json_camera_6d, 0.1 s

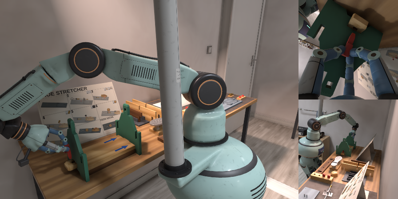R -327 184 734, 60 48 64, -63 -21 75, 6, tips 0 -15 146, 6 7 143, -5 7 143. Base. Camera 510, -1 -95 -30
{"arm": {"position": [-0.327, 0.184, 0.734], "rotation": [-0.498, 0.849, -0.176, -0.626, -0.211, 0.751], "gripper": 0.006, "thumb": [0.000, -0.015, 0.146], "index": [0.006, 0.007, 0.143], "middle": [-0.005, 0.007, 0.143]}, "base": [0.000, 0.000, 0.000]}

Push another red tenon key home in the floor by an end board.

{"arm": {"position": [-0.326, 0.185, 0.735], "rotation": [-0.499, 0.848, -0.178, -0.627, -0.211, 0.750], "gripper": 0.015, "thumb": [0.000, 0.010, 0.131], "index": [-0.015, -0.009, 0.126], "middle": [0.016, -0.010, 0.125]}, "base": [0.000, 0.000, 0.000]}
